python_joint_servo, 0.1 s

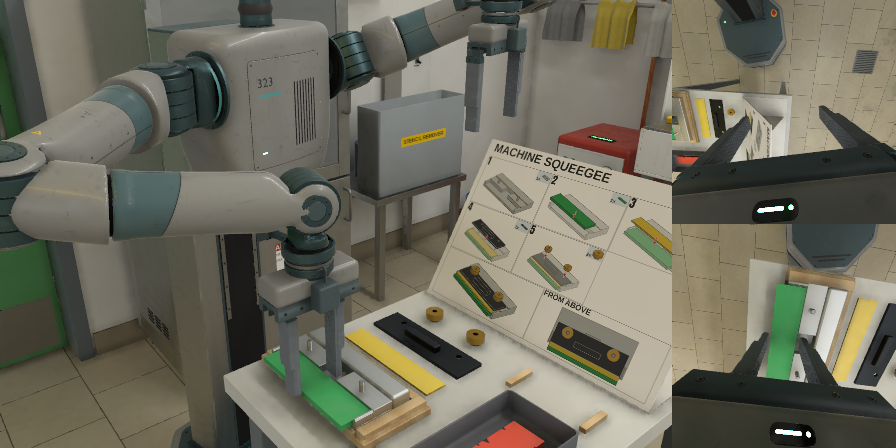R joints 89 62 -99 124 -96 82 -106, 489 -320 40, 0 0 -100, 20 98 0, 57. L joints 118 46 -90 123 -63 96 -101, 452 204 296, 0 0 -100, 0 100 0, 128. Torso joints 723. Base. Camera 1005 -836 579, -62 68 -39, 75 67 -2
right.servo_j([1.552, 1.074, -1.720, 2.163, -1.679, 1.435, -1.845])
right.gripper.move(0.057)
left.servo_j([2.059, 0.805, -1.575, 2.155, -1.098, 1.670, -1.767])
left.gripper.move(0.128)
torso.move(0.723)
base.move(0.000, 0.000, 0.000)

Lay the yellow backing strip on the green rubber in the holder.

right.servo_j([1.598, 1.059, -1.695, 2.170, -1.625, 1.477, -1.829])
left.servo_j([2.053, 0.807, -1.579, 2.161, -1.105, 1.664, -1.765])
torso.move(0.727)
